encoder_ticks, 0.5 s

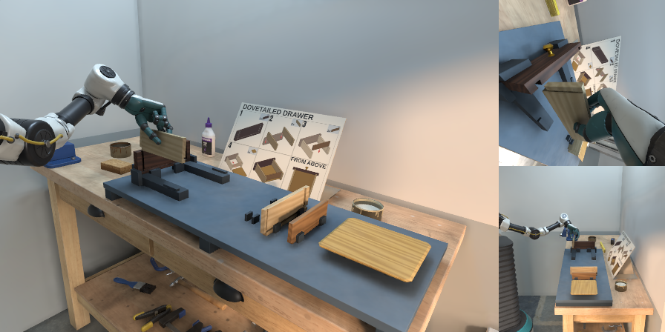R joints 58 -1 48 -52 -92 10, 604 -367 205, -44 -54 -72, 82 -57 -7, 7, tips 16 36 124, 24 57 126, 7 58 125, -10 43 56, -22 42 50. Torso joints 405. Base. Camera -324 -684 462, 94 6 -32, 8 -100 4
2708,2035,2597,1458,1001,2166,7,16,36,124,24,57,126,7,58,125,-10,43,56,-22,42,50,405,0,0,2048

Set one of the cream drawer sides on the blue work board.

2705,2035,2589,1467,1005,2166,0,19,54,118,22,45,122,6,50,122,-10,43,56,-21,41,51,405,0,0,2048
